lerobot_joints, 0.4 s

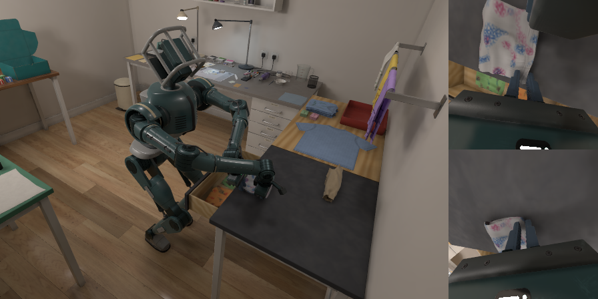R joints 90 18 -100 54 -66 73 30, 596 -77 784, -4 33 -94, 3 -94 -33, 11. L joints 96 -17 -109 57 91 -91 73, 492 -80 783, 18 33 -93, 3 -94 -33, 15. Torso joints 247. Base. Camera 826 -914 1592, -39 73 -57, 86 51 6
{"right_j1.pos": 90.3, "right_j2.pos": 17.6, "right_j3.pos": -100.2, "right_j4.pos": 54.1, "right_j5.pos": -66.5, "right_j6.pos": 72.9, "right_j7.pos": 30.0, "right_grip.pos": 10, "left_j1.pos": 95.9, "left_j2.pos": -16.8, "left_j3.pos": -109.4, "left_j4.pos": 57.1, "left_j5.pos": 90.6, "left_j6.pos": -90.7, "left_j7.pos": 72.9, "left_grip.pos": 14, "t1.pos": 246.7, "forward.pos": 0.0, "left.pos": 0.0, "turn_left.pos": 0.0}

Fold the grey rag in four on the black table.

{"right_j1.pos": 92.4, "right_j2.pos": 20.2, "right_j3.pos": -101.1, "right_j4.pos": 56.4, "right_j5.pos": -67.6, "right_j6.pos": 74.4, "right_j7.pos": 30.7, "right_grip.pos": 30, "left_j1.pos": 96.7, "left_j2.pos": -19.3, "left_j3.pos": -109.1, "left_j4.pos": 52.8, "left_j5.pos": 93.4, "left_j6.pos": -89.6, "left_j7.pos": 70.5, "left_grip.pos": 29, "t1.pos": 246.8, "forward.pos": -0.1, "left.pos": 0.0, "turn_left.pos": 0.0}
